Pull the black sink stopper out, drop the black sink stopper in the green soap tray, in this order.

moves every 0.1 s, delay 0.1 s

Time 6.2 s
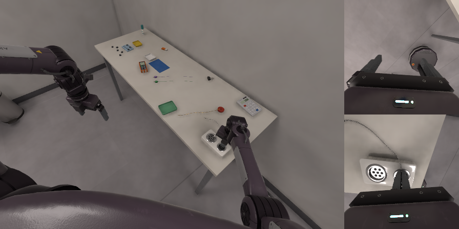C553 R570695342500600500577500436002e557616255 L412640354500600500597500475110e391525296

R501478499
R501471499
R502462500501503500500
R503456502501505500500
R504451503502506500500
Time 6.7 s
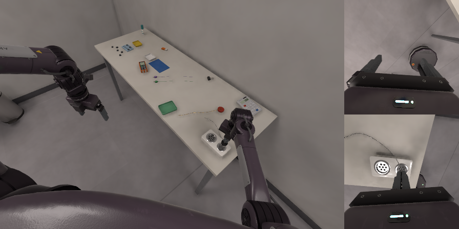C553 R570679343500600501575501434002e557618252 L412640354500600500597500475110e391525296

R504448503502507501500
R504448503502508501500
R505447504502508500500
R506448504503508500500
R507448505503509501500
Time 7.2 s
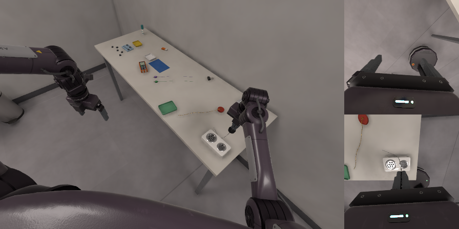C553 R572651345500600506565504424002e560617254 L412640354500600500597500475110e391525296

R509449508503511501500
R512452511504513500500
R517466516505514500500
R521481520505515500500
R519492517504513500500
